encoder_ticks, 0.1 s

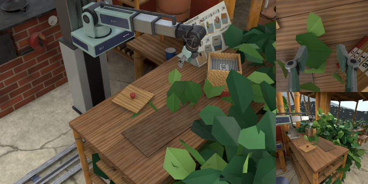R joints -9 96 116 115 7 -114 20, 655 123 1022, -32 7 -94, 16 99 1, 56. Torso joints 671. Base. Camera 1552 -1044 2082, -56 50 -66, 69 72 -4
1945,3144,116,115,2131,749,2277,56,671,0,0,2048

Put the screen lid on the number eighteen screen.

1962,3135,103,102,2072,747,2111,56,671,0,0,2048
